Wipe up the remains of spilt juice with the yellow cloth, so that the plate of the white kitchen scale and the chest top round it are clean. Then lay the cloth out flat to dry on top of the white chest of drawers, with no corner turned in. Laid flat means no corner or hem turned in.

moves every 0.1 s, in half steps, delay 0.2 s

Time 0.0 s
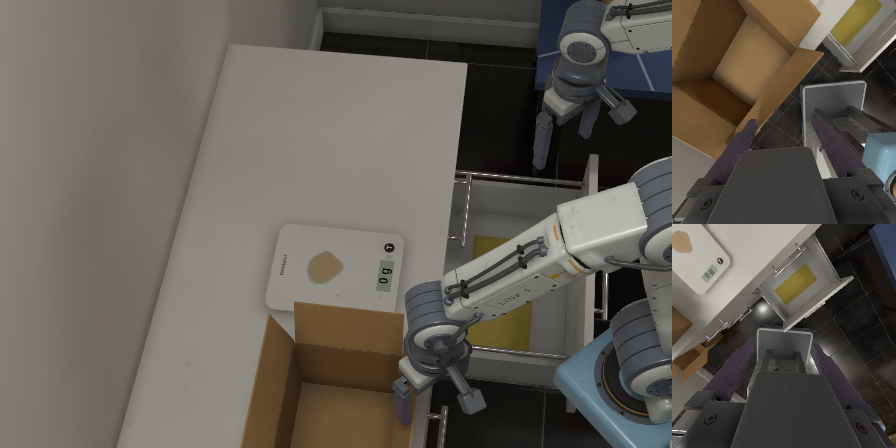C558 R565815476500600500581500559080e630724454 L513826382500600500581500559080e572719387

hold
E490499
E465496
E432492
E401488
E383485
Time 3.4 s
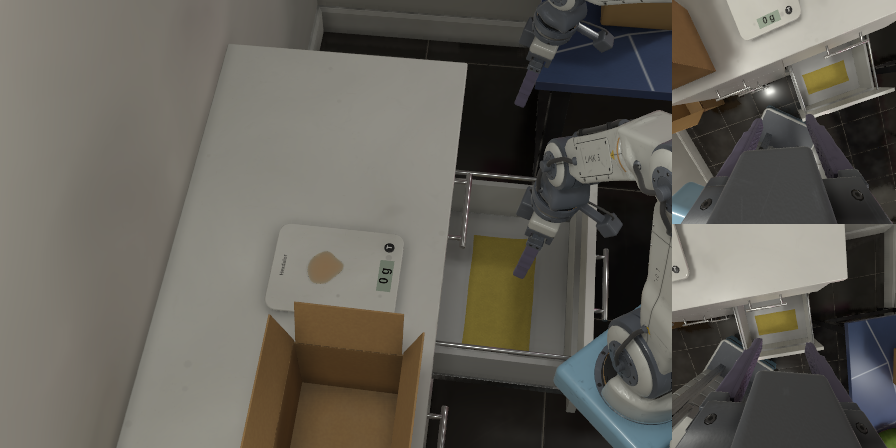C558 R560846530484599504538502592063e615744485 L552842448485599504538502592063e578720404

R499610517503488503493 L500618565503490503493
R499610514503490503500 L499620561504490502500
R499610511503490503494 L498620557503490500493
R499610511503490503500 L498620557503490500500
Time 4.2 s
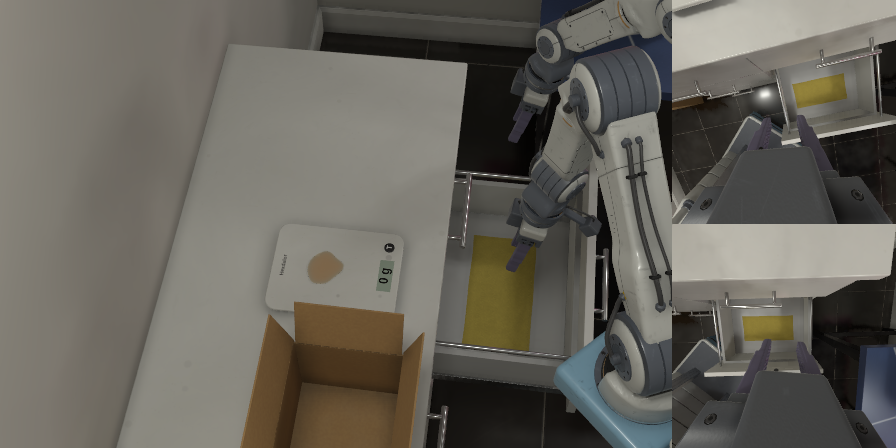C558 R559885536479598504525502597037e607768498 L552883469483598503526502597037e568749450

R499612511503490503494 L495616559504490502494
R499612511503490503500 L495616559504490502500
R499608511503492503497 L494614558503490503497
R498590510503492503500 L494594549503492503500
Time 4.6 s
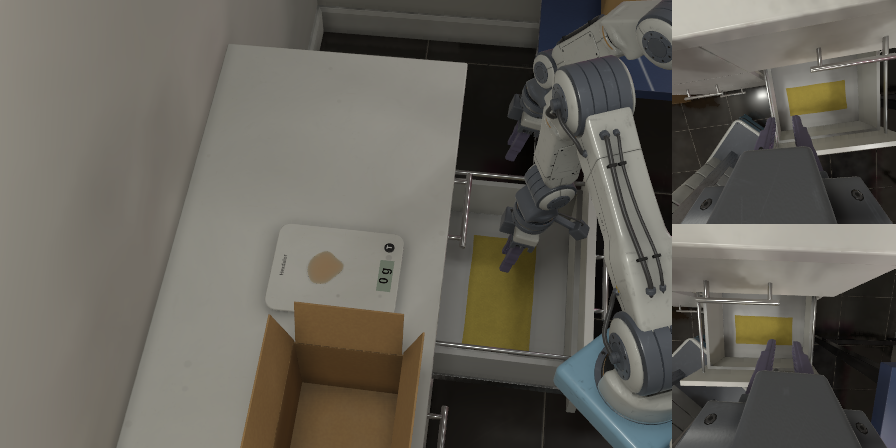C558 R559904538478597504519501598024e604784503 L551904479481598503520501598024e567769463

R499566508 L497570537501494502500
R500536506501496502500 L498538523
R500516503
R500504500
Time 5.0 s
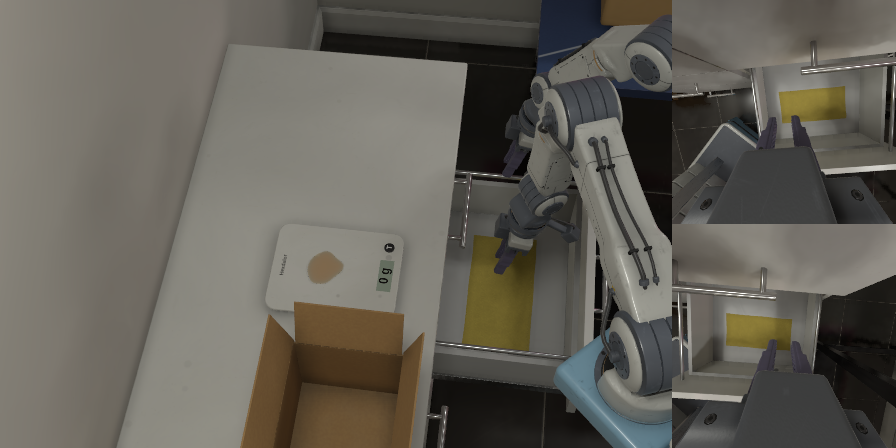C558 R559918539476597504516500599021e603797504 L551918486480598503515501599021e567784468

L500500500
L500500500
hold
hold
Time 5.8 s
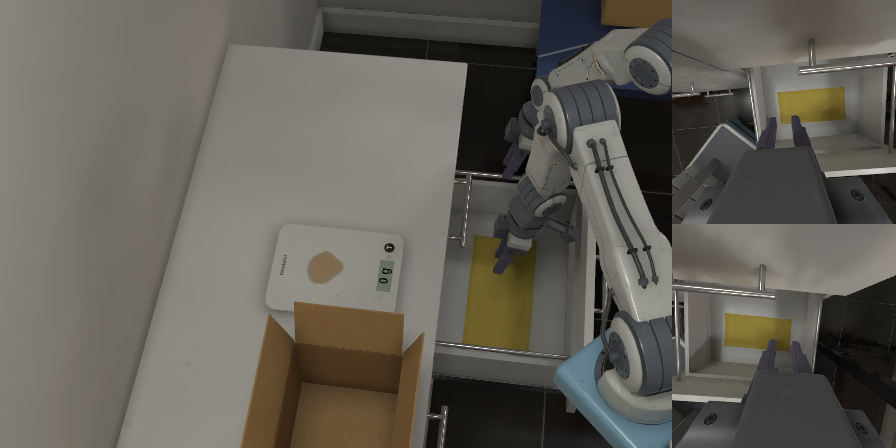C558 R559919539476597504515500599021e603798504 L551919486480598503515500599021e567785468

R500548500e500548500 L500548500e500548500
R500558500e500558500 L500558500e501558502
R500562500e500562500 L500562500e500562503
R500556500e500556500 L500554500e501554502
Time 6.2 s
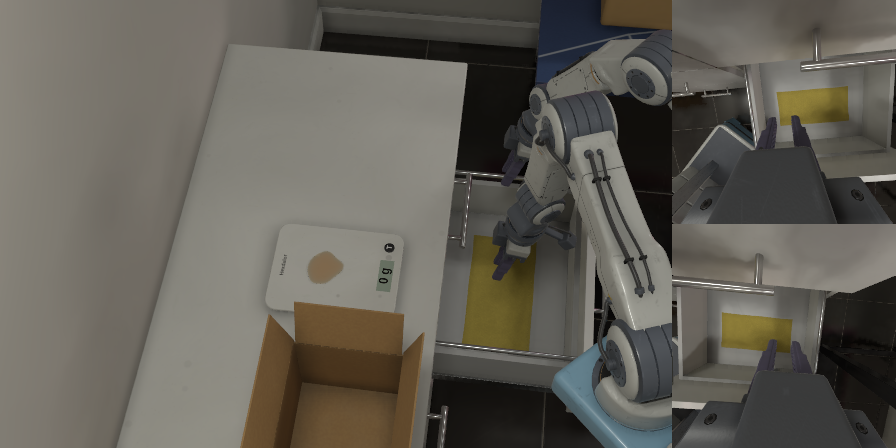C558 R559927539476597504515500599021e603806504 L551927486480598503515500599021e567793468

R500550500e500550500 L500550500e500550500
R500548500e500548500 L500548500e500548500
R500546500e500548500 L500548500e500548500
R500546500e500546500 L500546500e500546500
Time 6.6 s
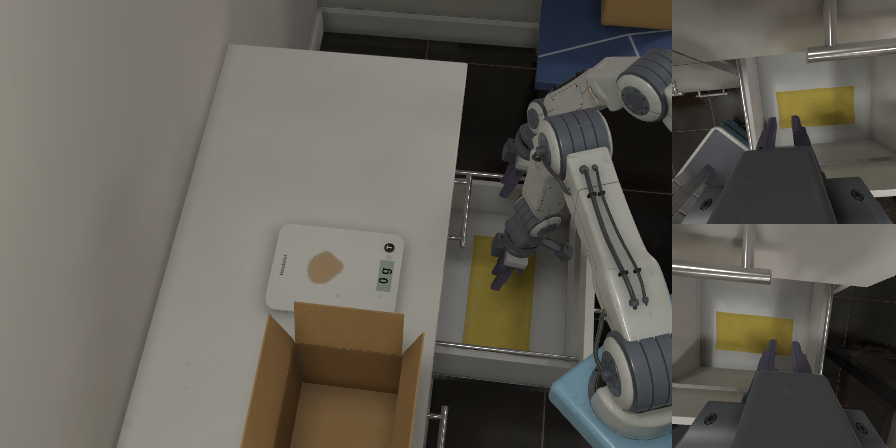C558 R559937539476597504515500599021e603816504 L551937486480598503515500599021e567803468

R500544500e500546500 L500546500e500546500
R500546500e500546500 L500544500e500546500
R500546500e500546500 L500546500e500546500
R500546500e500546500 L500546500e500546500
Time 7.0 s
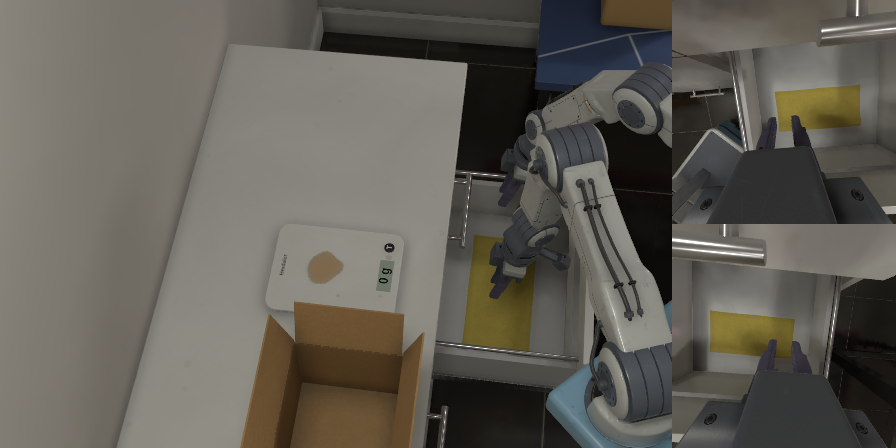C558 R559945539476597504515500599021e603824504 L551945486480598503515500599021e567811468

R500544500e500546500 L500546500e500546500
R500544500e500546500 L500544500e502546499
R500550500e500552500 L500550500e500550500
R500550500e500550500 L500550500e500550500
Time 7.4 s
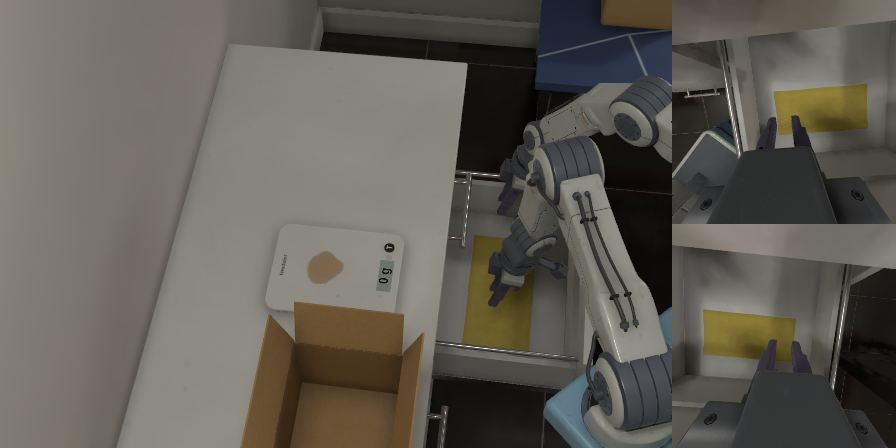C558 R559953539476597504515500599021e603832504 L551953486480598503515500599021e567819468

R500550500e500550500 L500550500e500550500
R500550500e500550500 L500550500e500550500
R500548500e500550500 L500548500e500548500
R500548500e500548500 L500548500e500548500
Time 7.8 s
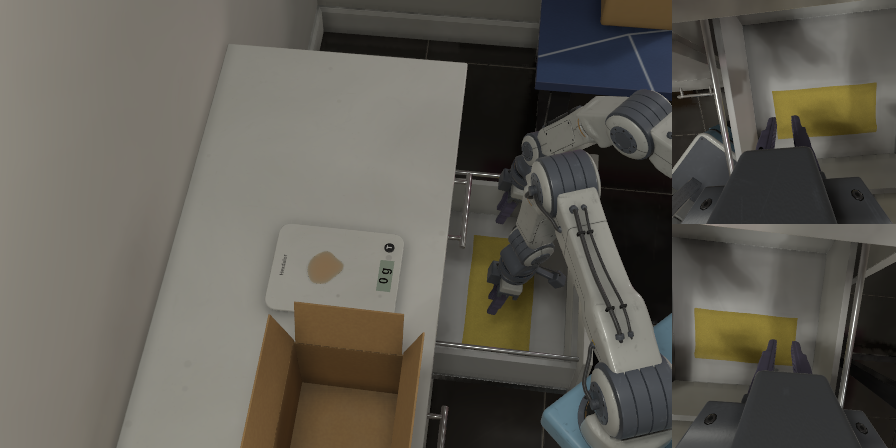C558 R559961539476597504515500599021e603841504 L551962486480598503515500599021e567828468

R500546500e500546500 L500546500e500546500
R500544500e500544500 L500544500e500544500
R500544500e500544500 L500544500e500544500
R500538500e500540500 L500538500e502540499
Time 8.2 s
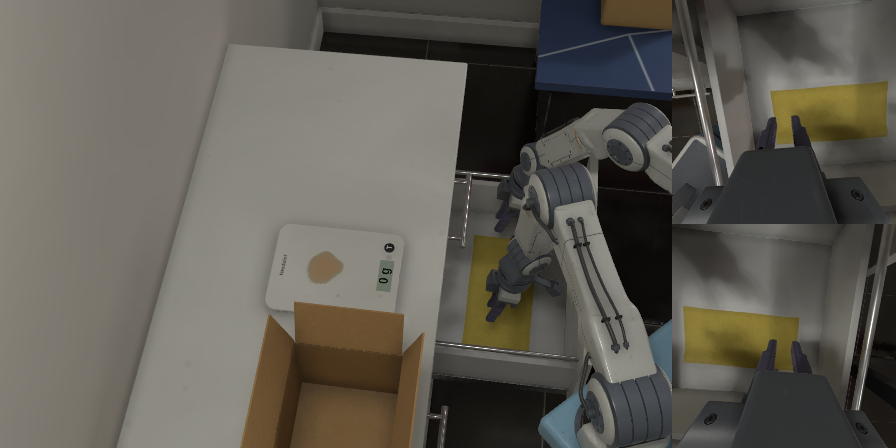C558 R559970539476597504515500599021e603849504 L551970486480598503515500599021e567836468

R500532500e500532500 L500530500e500532497
R500518500 L500518500
hold
hold
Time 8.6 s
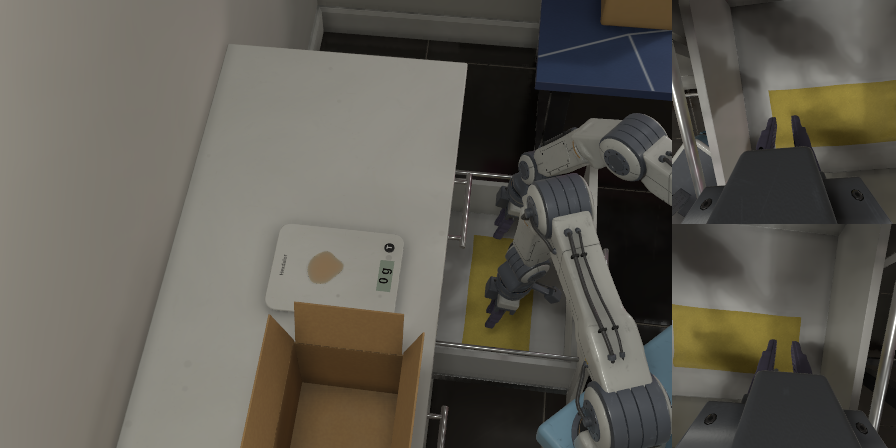C558 R559976539476597504515500599021e603855504 L551976486480598503515500599021e567842468

hold
hold
hold
R493518504 L490516501
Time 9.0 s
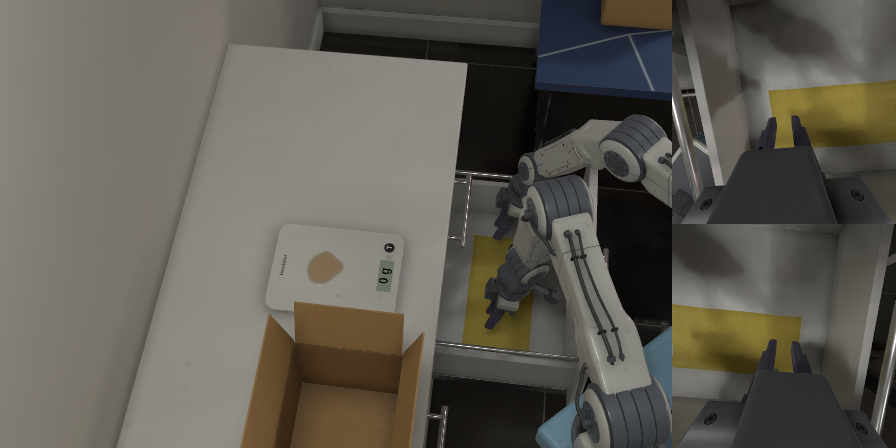C558 R559976539476597504515500599021e603855504 L551976486480598503515500599021e567842468

R482536507 L481534503501500502500
R471560512 L467560504
R463572515 L463572505
R469574513 L468574506
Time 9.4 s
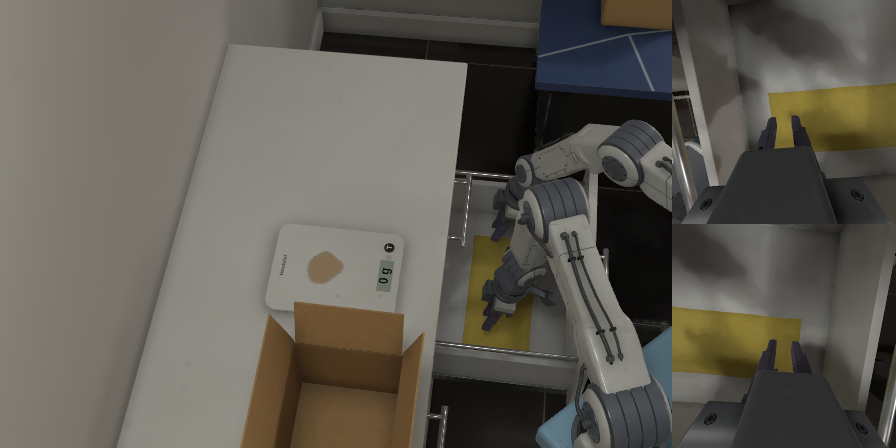C558 R556981540476597504515500599021e603862504 L548981487479598503515500599021e565847468

R480566507 L480566504501502502500
R490548503 L490548503
R496532501 L496532501
R498516501 L497516503
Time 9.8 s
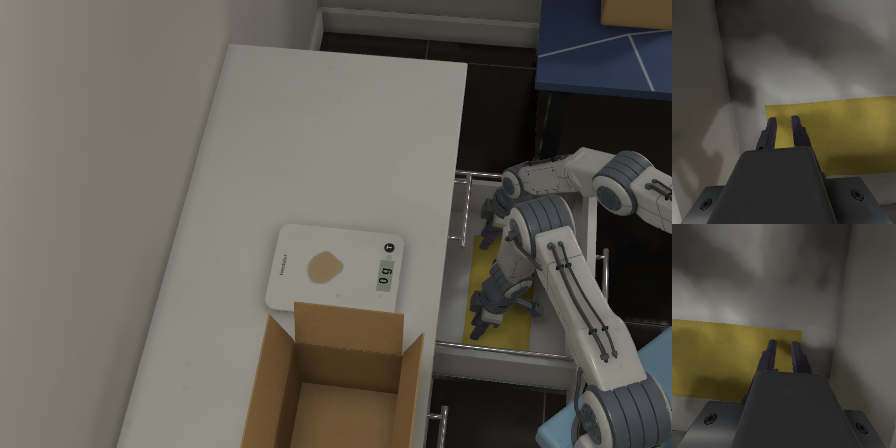C558 R552992542476597503515500599021e604880501 L544992487479598504516500599021e562859468

R500508500
hold
hold
hold
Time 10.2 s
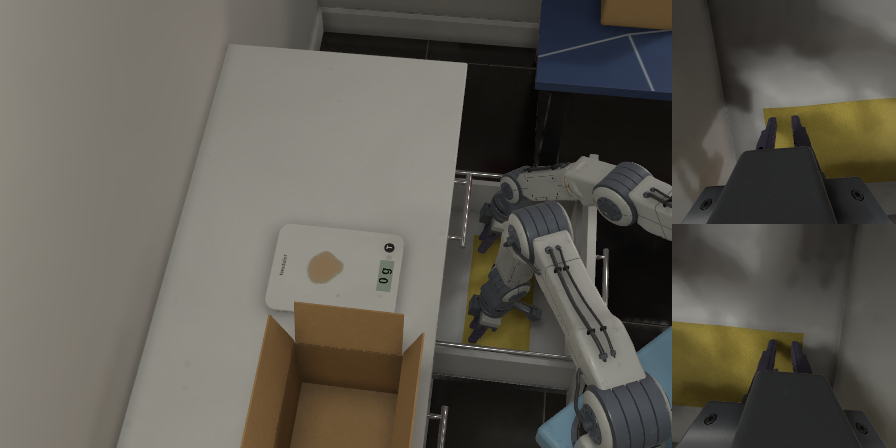C558 R552995542476597504515500599021e605883500 L543995488478598504516499599021e562861468

hold
L502502499
R500502500
L500504500
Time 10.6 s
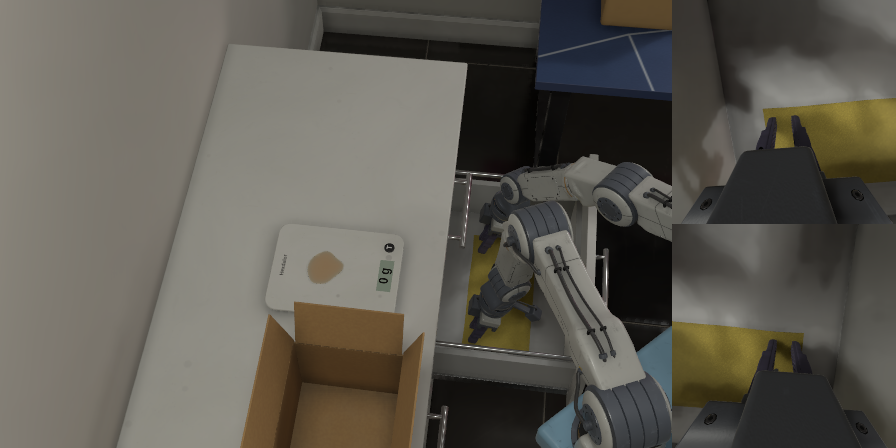C558 R552995542476597504515500599021e605883500 L543995488478598504516499599021e562861468

R499504498 L498504501
L498506501
hold
R500502500 L500504500
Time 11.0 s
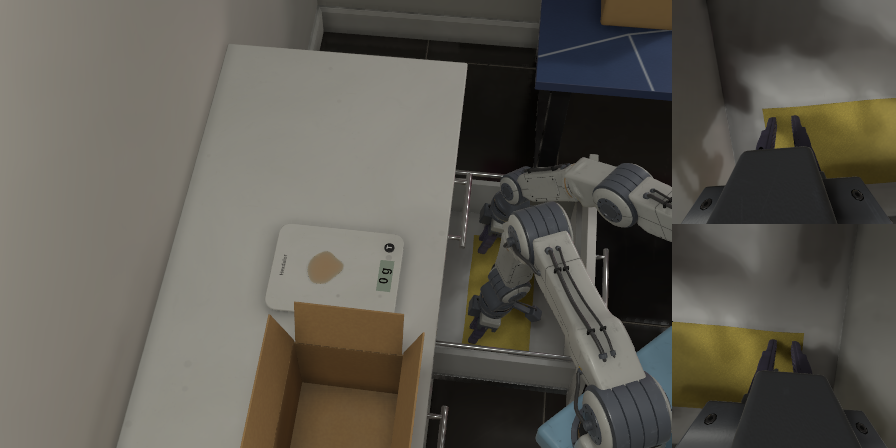C558 R552995542476597504515500599021e605884500 L543995488479598504516500599021e562862468

hold
R500502500
hold
hold
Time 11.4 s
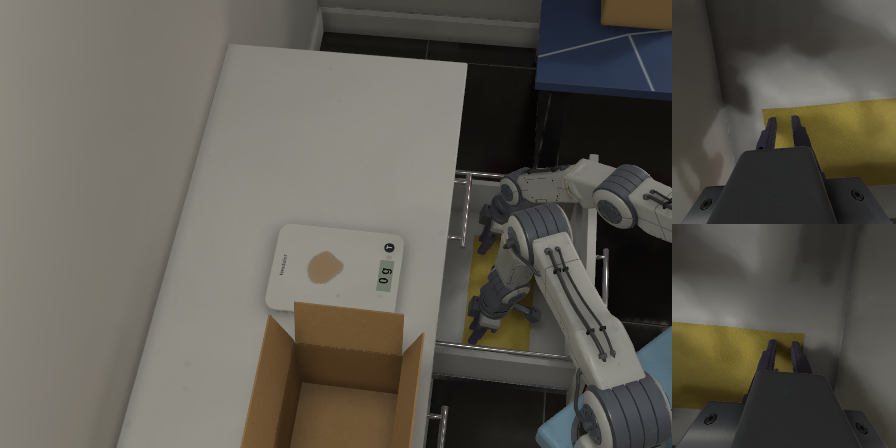C558 R552995542476597504515500599021e605885500 L543996487479598504516500599021e562862468

hold
R498502501 L498502501
hold
hold
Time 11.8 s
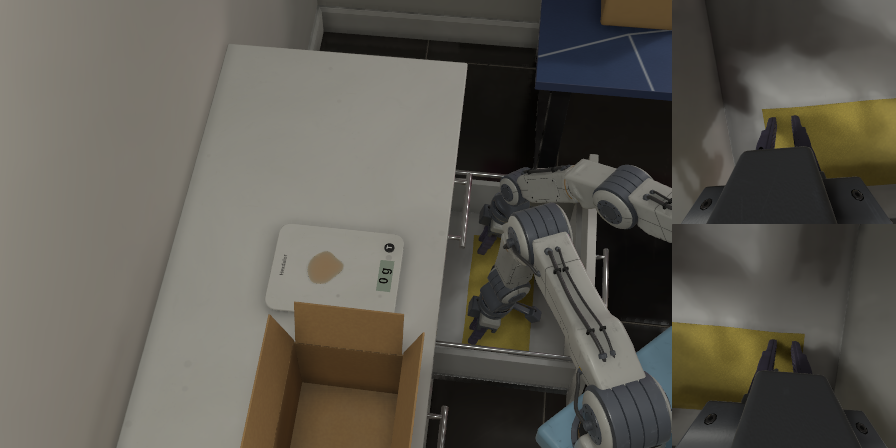C558 R552996542476597504515500599021e605885500 L543996488478598504516499599021e562862468

R500502500
L500502500
hold
hold
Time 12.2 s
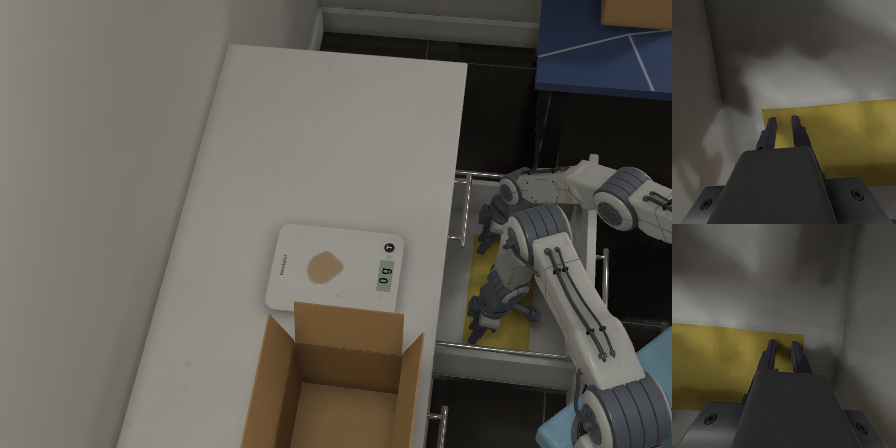C558 R552996542476597504515500599021e605886500 L543996488478598504516500599021e562863468

hold
R500502500
hold
R500504500 L500502500
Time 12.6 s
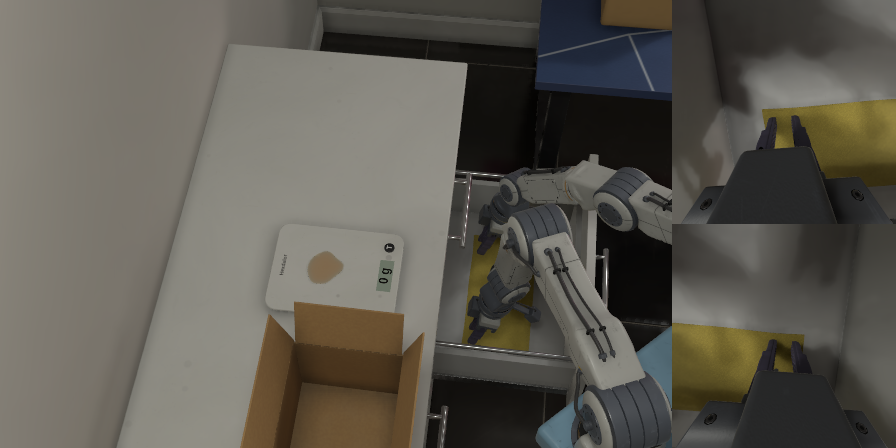C558 R552996542476597504515500599021e605886500 L543996488478598504516500599021e562863468

hold
hold
hold
hold
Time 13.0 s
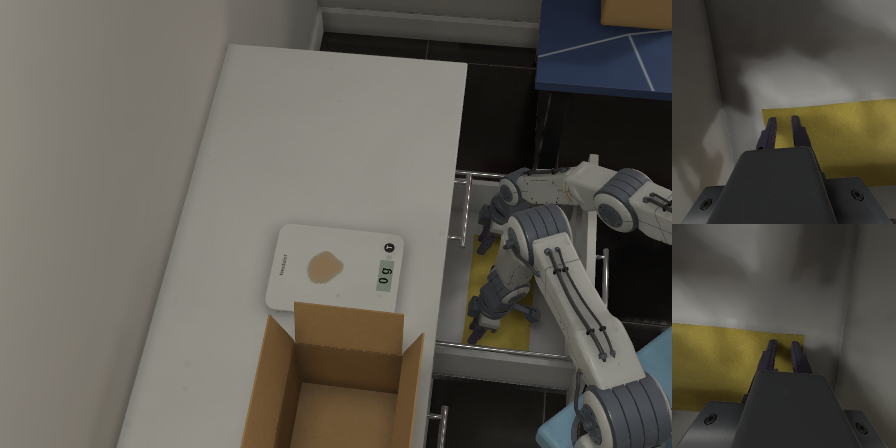C558 R551996542476597504515500599021e605887499 L543996488478598504516500599021e562863468

R499504496 L500504503
R499502493 L500504506
R498502488 L501502510
R498504488500500500490 L502502512500500500490
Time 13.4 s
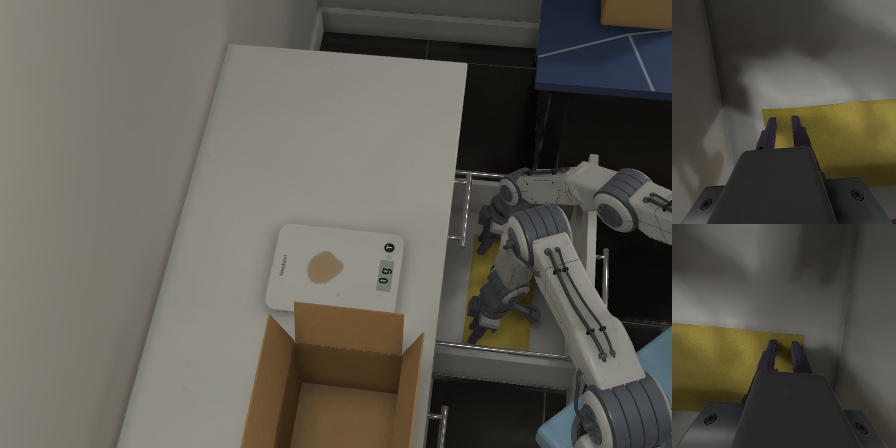C558 R551996542476597504515500599021e605886499 L543996488478598504516500599021e562863468

R499504490500500500490 L502502509500500500490
R500504494500500500494 L501504504500500500494
R502504496497500500494 L500504503500500500494
hold
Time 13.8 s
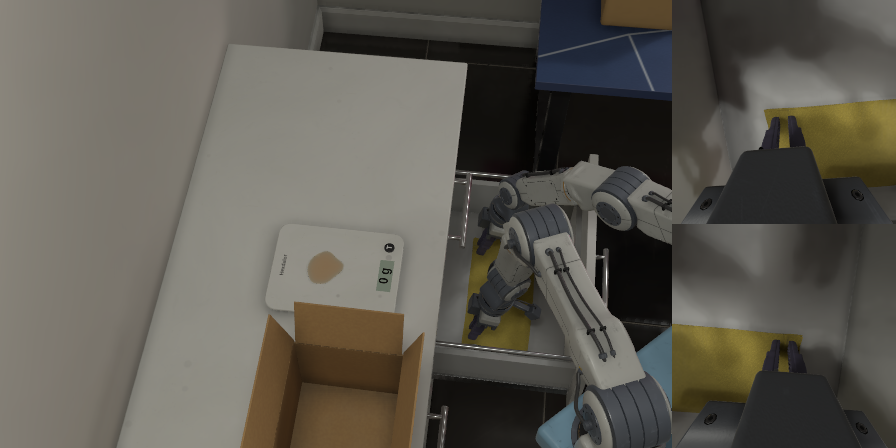C558 R551996540476597504515499599003e604885499 L543996489478598504516500599002e562863468

hold
R502504499500500500500
hold
hold
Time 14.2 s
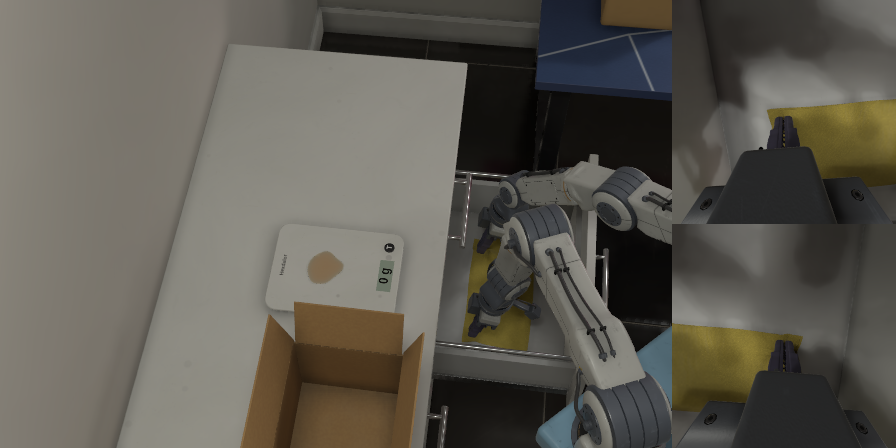C558 R551996540476597504516500599001e604885499 L543996489478598503516500599001e562863468

hold
hold
hold
hold
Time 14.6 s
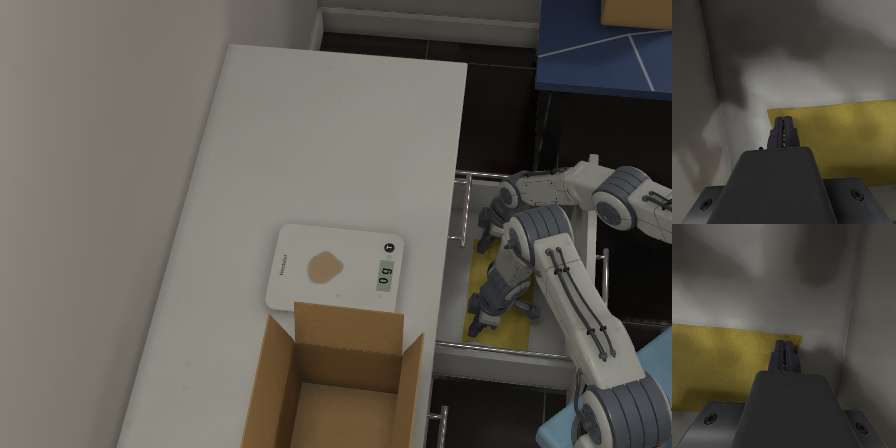C558 R551996540476597504516500599001e604885499 L543996489478598503516500599001e562863468

hold
hold
hold
hold
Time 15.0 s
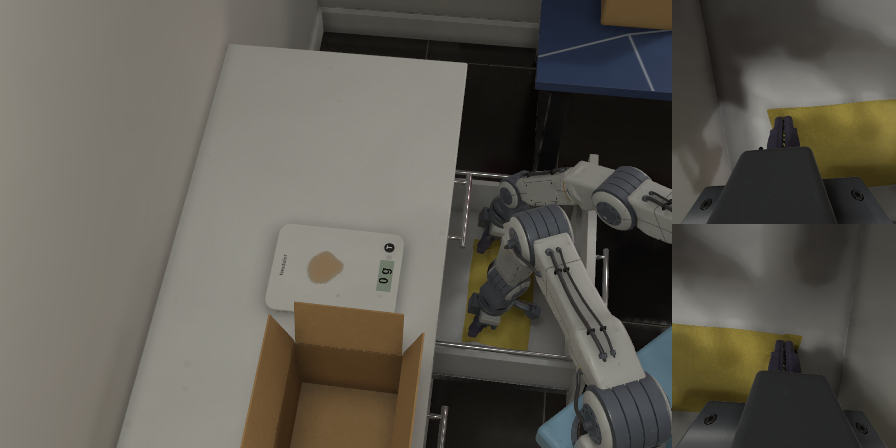C558 R551996540476597504516500599001e604885499 L543996489478598503516500599001e562863468

hold
hold
hold
hold
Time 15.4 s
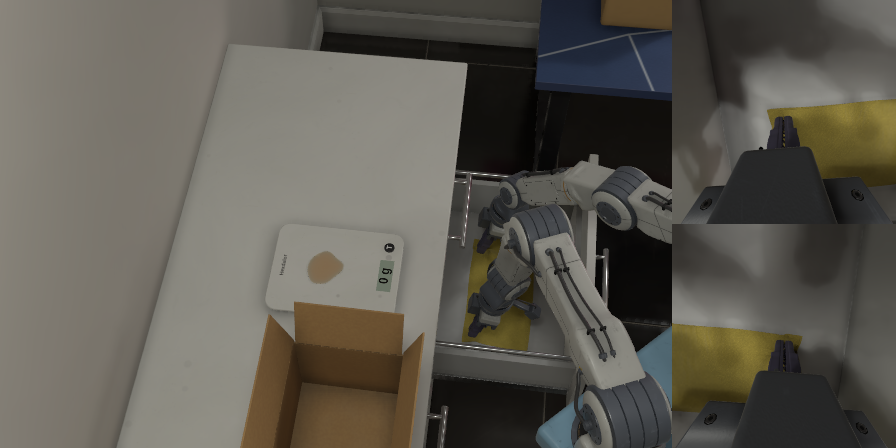C558 R551996540476597504516500599001e604885499 L543996489478598503516500599001e562863468

hold
hold
hold
hold
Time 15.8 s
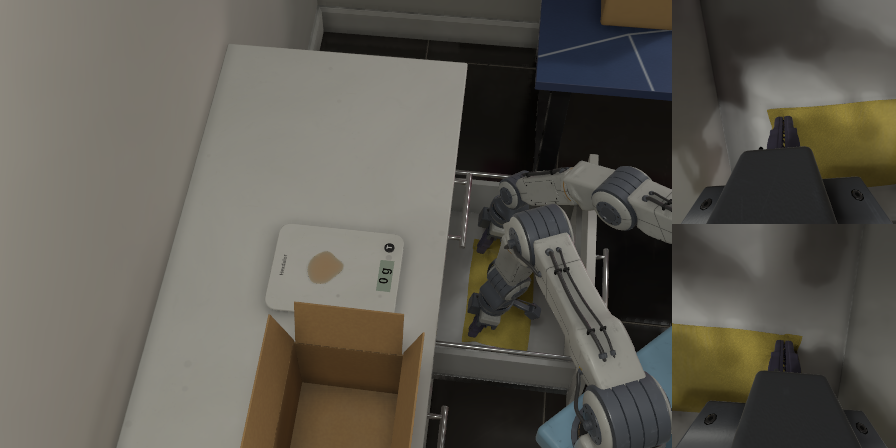C558 R551996540476597504516500599001e604885499 L543996489478598503516500599001e562863468

hold
hold
hold
hold
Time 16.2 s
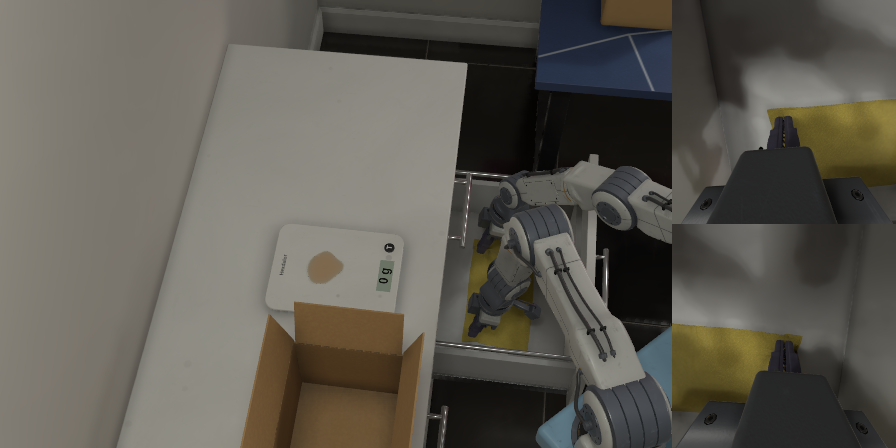C558 R551996540476597504516500599001e604885499 L543996489478598503516500599001e562863468

hold
hold
hold
hold
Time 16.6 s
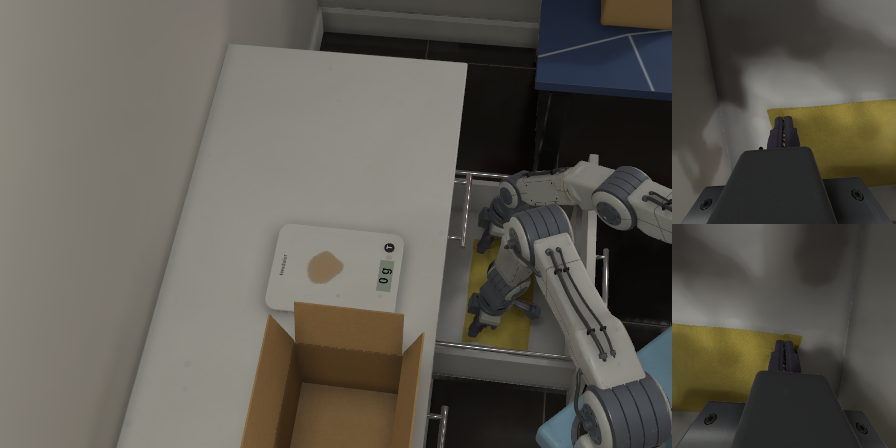C558 R551996540476597504516500599001e604885499 L543996489478598503516500599001e562863468

hold
hold
hold
hold
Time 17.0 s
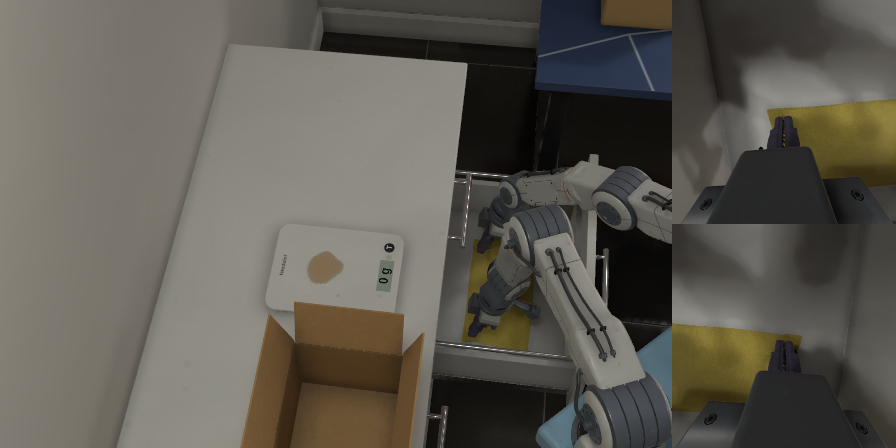C558 R551996540476597504516500599001e604885499 L543996489478598503516500599001e562863468

hold
hold
hold
hold
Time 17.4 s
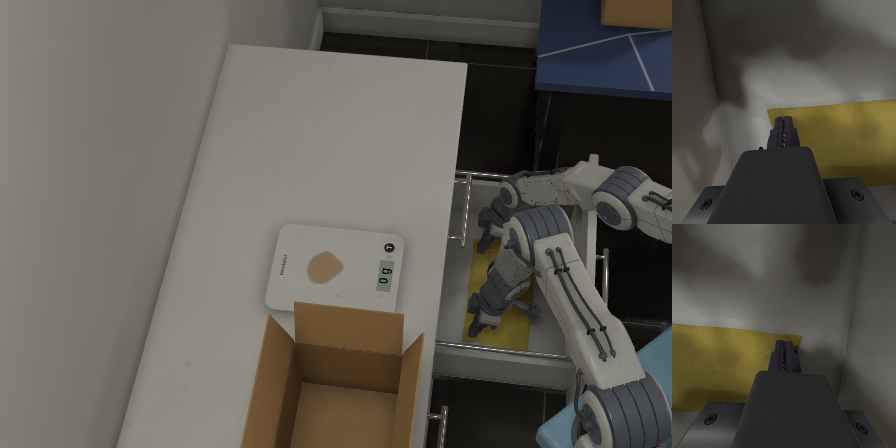C558 R551996540476597504516500599001e604885499 L543996489478598503516500599001e562863468

hold
hold
hold
hold
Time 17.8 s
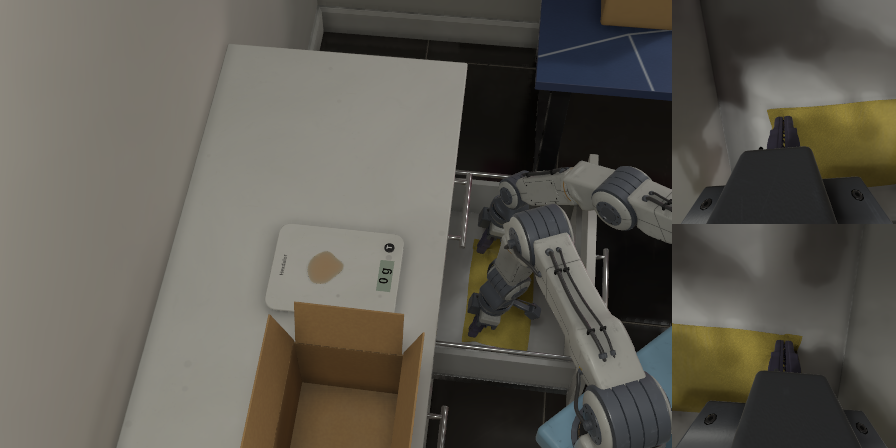C558 R551996540476597504516500599001e604885499 L543996489478598503516500599001e562863468

hold
hold
hold
hold
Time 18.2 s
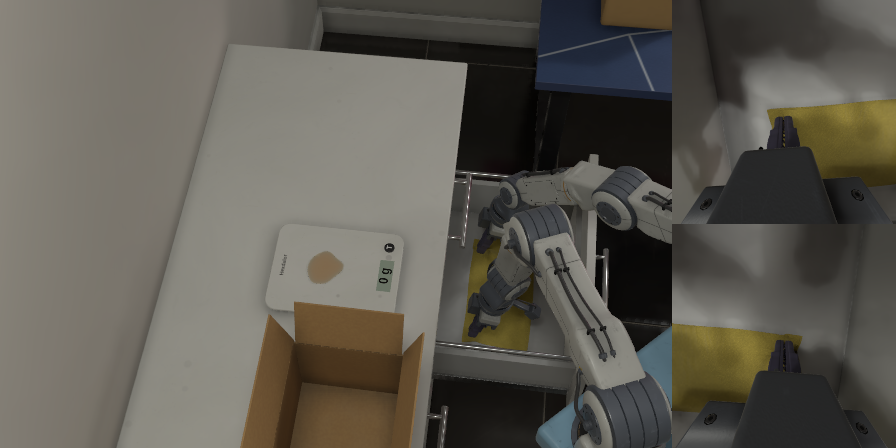C558 R551996540476597504516500599001e604885499 L543996489478598503516500599001e562863468

hold
hold
hold
R505486496 L506484500
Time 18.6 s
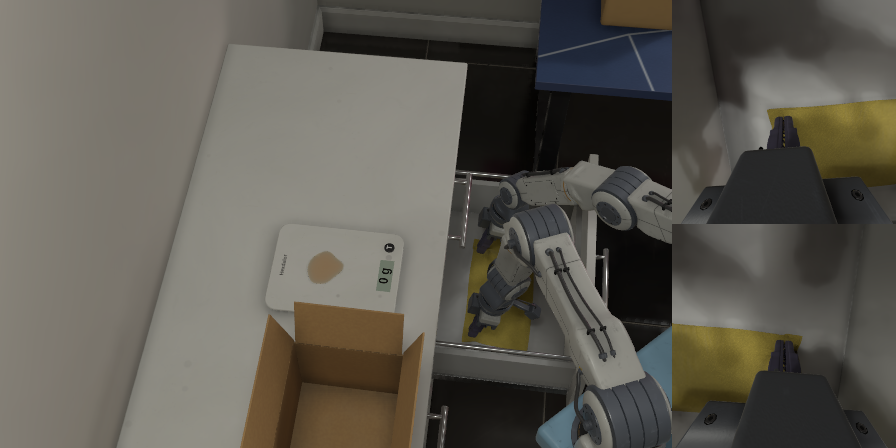C558 R551996540476597504516500599001e604885499 L543996489478598503516500599001e562863468

R510466497 L510466499
R513448497 L513448500
R513444497500500500495 L513446500
R510460497 L510462499
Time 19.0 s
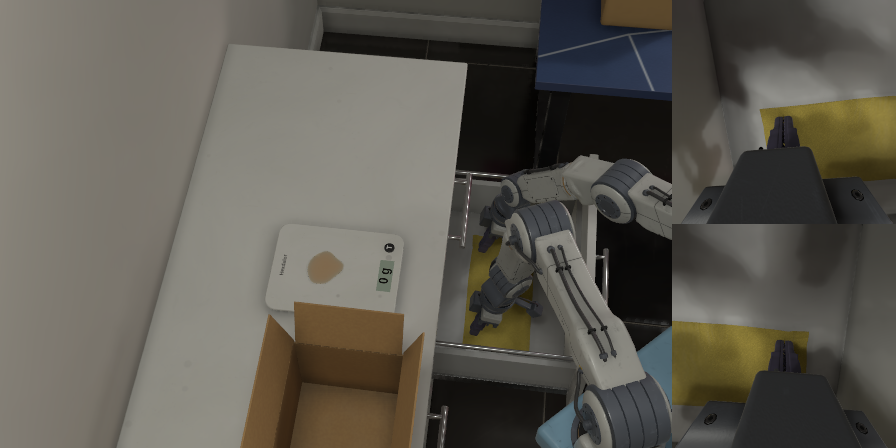C558 R552992540476597504516500599001e603877501 L544992489478598504516500599001e563859468

hold
hold
hold
hold
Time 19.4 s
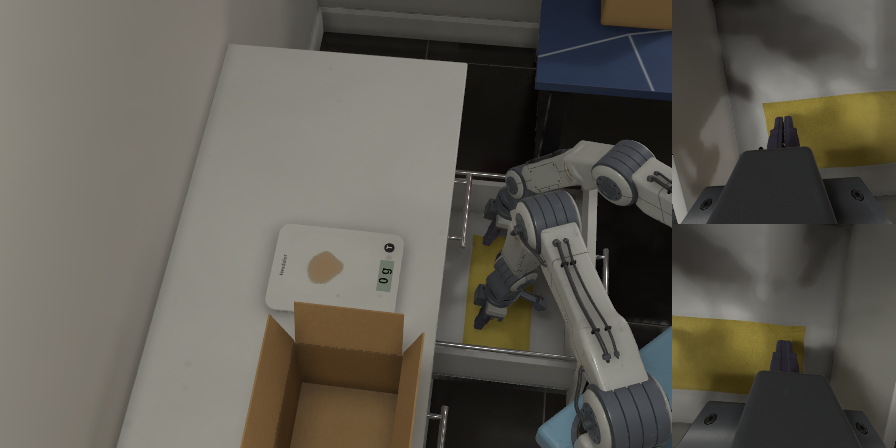C558 R554987540476597504516500599000e602870502 L546987489478598504516500599001e564854469

hold
R495506504500500500524 L496504498500500500523
R492512509 L490512495
R489524512 L489522493
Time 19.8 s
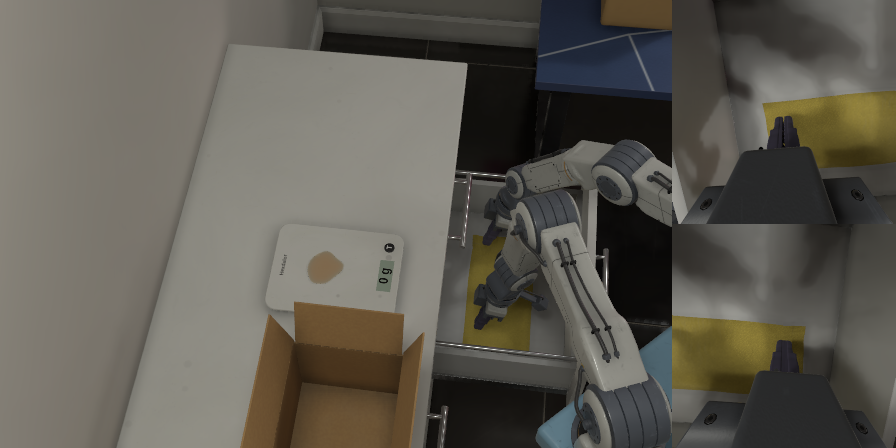C558 R553987540476597504516500599012e602870502 L545987489478598504516500599010e564854469

R489530512 L489530493
R491534511 L490532495
R494532508 L492532496
R497528503 L496526498
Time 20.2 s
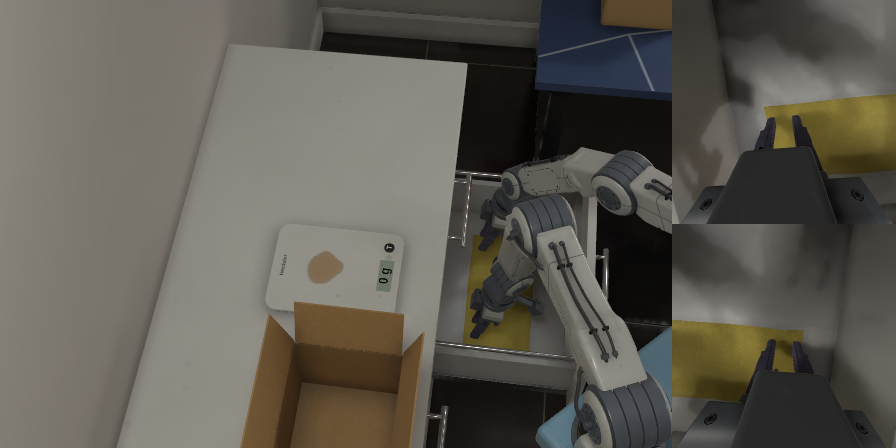C558 R552991542476597504516500599024e604879501 L544992488478598503516500599024e562858468

R498522501 L500522500
hold
L500506500
hold
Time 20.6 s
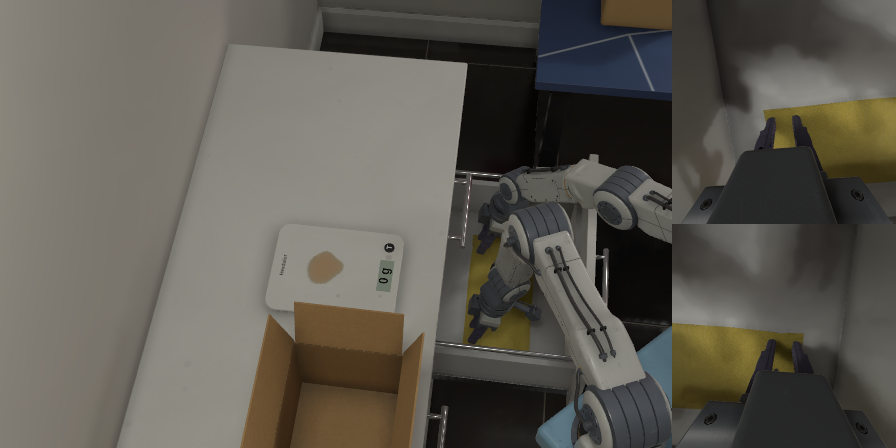C558 R551996542476597504516500599024e605886499 L543996488478598503516500599024e562862468

hold
hold
hold
R500502500 L500502500
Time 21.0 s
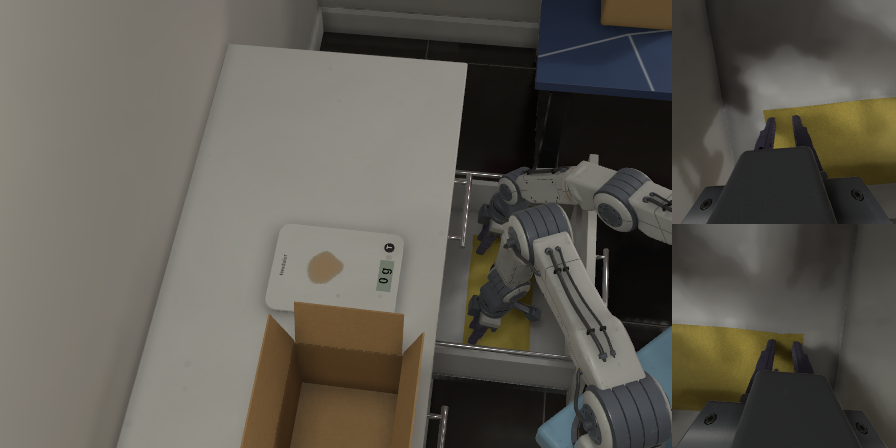C558 R551996542476597504516500599024e605886499 L543996488478598504516500599024e562862468

R500504500
R500506500 L500504500
R500506500
R500506500
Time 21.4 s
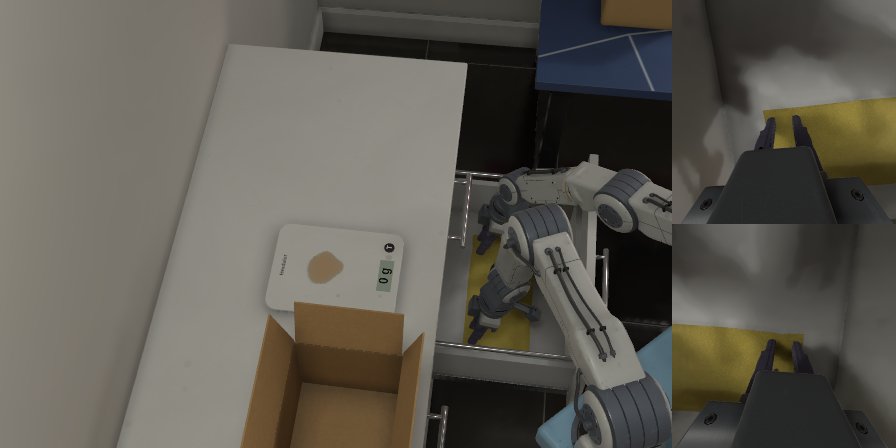C558 R551996542476597504516500599024e606887499 L543996488478598504516500599024e562863468

L500502500
L498504501
hold
hold
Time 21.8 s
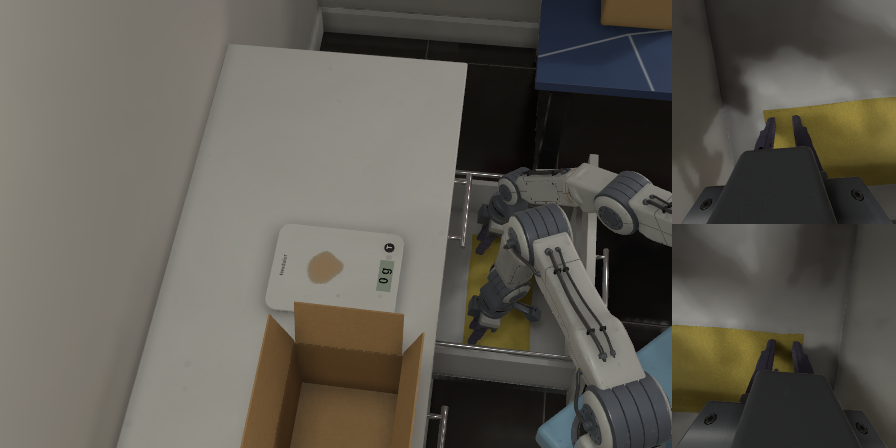C558 R551996543476597504516500599024e606888499 L543996488478598504516500599024e562863468

hold
R502506496
R500506494 L500504503
R499506490 L501504507
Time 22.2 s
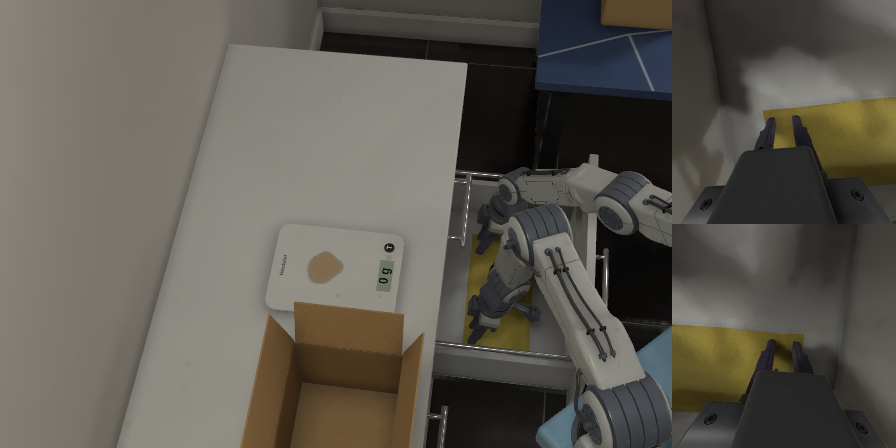C558 R551996543476597504516500599024e606888499 L543996488478598504516500599024e562863468

R500506487 L501504510
R500506484499500498490 L502504512500500500490
R502506487499500498490 L502504509500500500490
R502506490499500498492 L502504506500500500493
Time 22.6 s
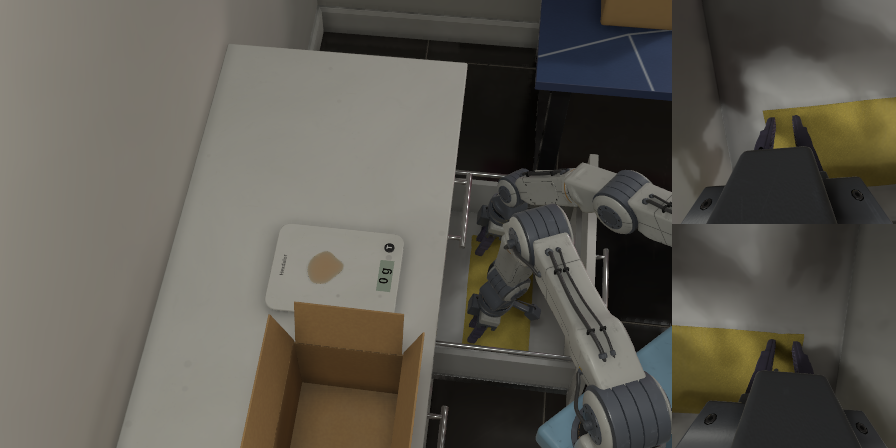C558 R550996541476597504516499599015e605887499 L543996489478598503516500599015e562863468

R502506493499500498493 L500504503500500500493
hold
R502508496499500498495 L500506500502500499495
hold
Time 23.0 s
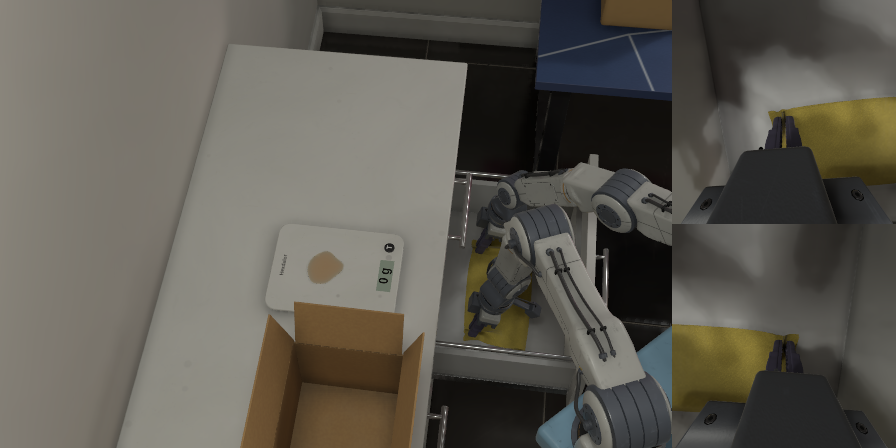C558 R550996541476597504516499599005e604886499 L543996490478598503516500599005e563864468

hold
R502508496498500501500 L500504500
L500504500500500500500
hold
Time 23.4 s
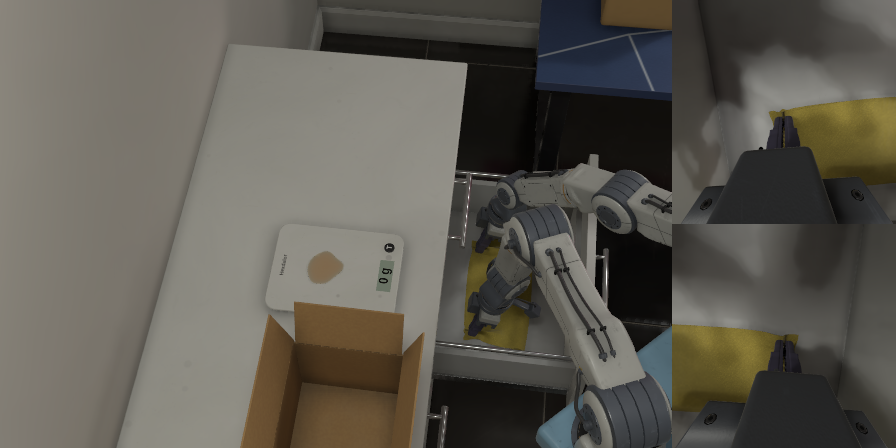C558 R550996541476597504516499599002e604887499 L543996490478598504516500599002e562864468

hold
R506488495 L504486499
R510470494 L510466499
R515450496 L514448498
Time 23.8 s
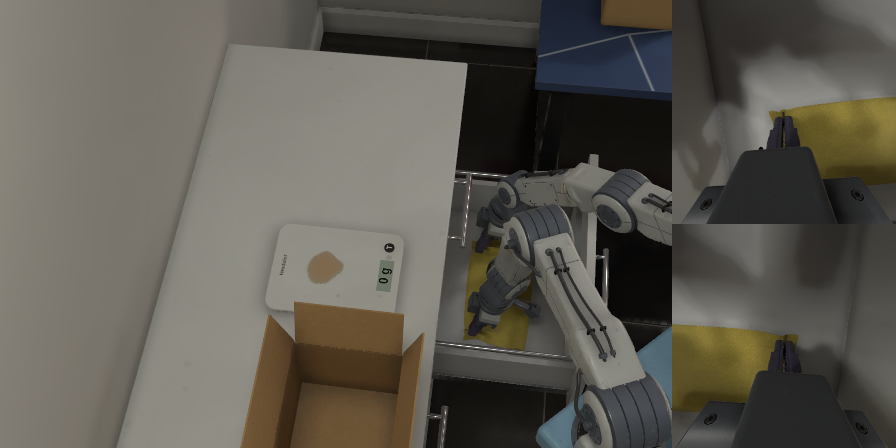C558 R551996541476597504516500599002e604885499 L543996490478598504516500599002e562863468

R515444496 L514444498
R512460495 L512462498
R506480498
L502496499
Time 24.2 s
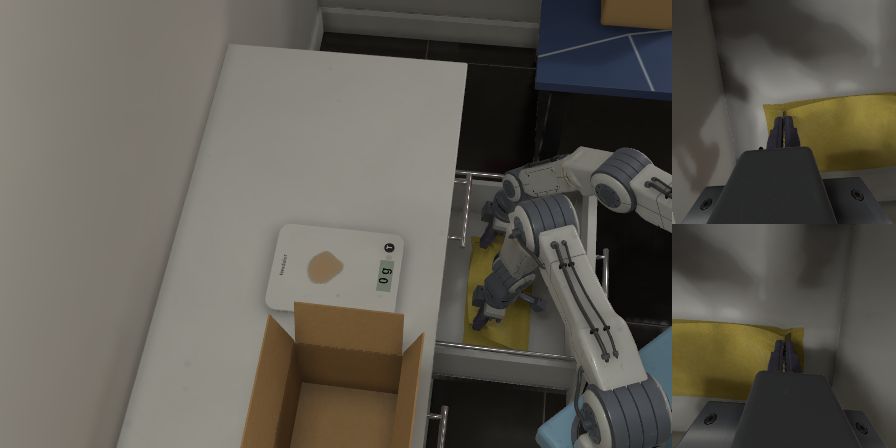C558 R553988540476597504516500599002e602871502 L545987490478598504516499599002e564854469

hold
hold
hold
R509476498 L507476499
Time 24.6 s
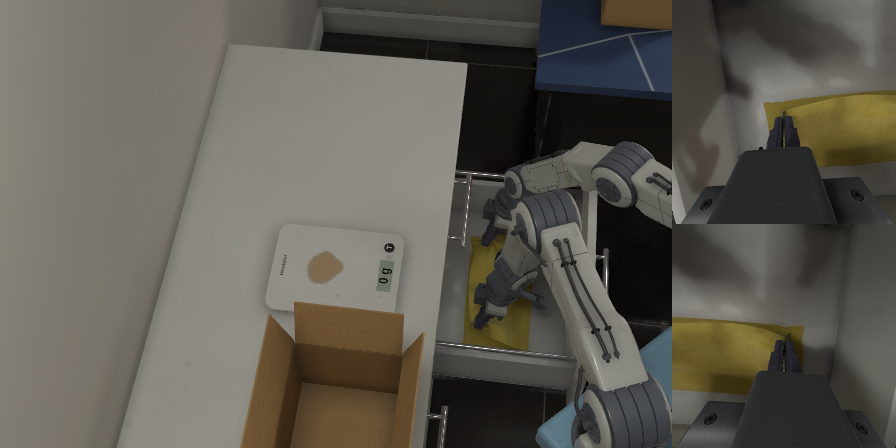C558 R553987540476597504516500599002e602871502 L546987490478598504516500599002e564854469

R516450497 L516450497
R527414495 L529414497
R535394492 L536394493
R540378492 L540380492
